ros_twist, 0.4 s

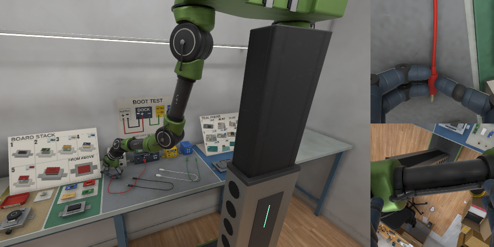R 170 -382 1563, -20 37 -91, 40 -82 -42, 126, tips 0 -75 146, 12 74 147, -12 74 147. L 428 555 852, 3 3 -100, 35 94 4, 4, tips 0 11 128, 12 -10 130, -12 -9 130. Base. Camera -509 480 1525, 87 -36 -35, -37 -93 2

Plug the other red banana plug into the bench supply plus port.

right_twist: {linear: {x: 0.000, y: 0.000, z: 0.000}, angular: {x: 0.00, y: 0.00, z: 0.00}}
right_gripper: {position: 0.126}
right_thumb: {thumb_x: 0.000, thumb_y: 0.000, thumb_z: 0.000}
right_index: {index_x: 0.000, index_y: 0.000, index_z: 0.000}
right_middle: {middle_x: 0.000, middle_y: 0.000, middle_z: 0.000}
left_twist: {linear: {x: 0.010, y: -0.003, z: 0.072}, angular: {x: 0.06, y: -0.02, z: 0.12}}
left_gripper: {position: 0.000}
left_thumb: {thumb_x: 0.000, thumb_y: 0.006, thumb_z: 0.006}
left_index: {index_x: 0.000, index_y: -0.005, index_z: 0.002}
left_middle: {middle_x: 0.000, middle_y: -0.003, middle_z: 0.000}
cmd_vel: {linear: {x: 0.000, y: 0.000}, angular: {z: 0.000}}
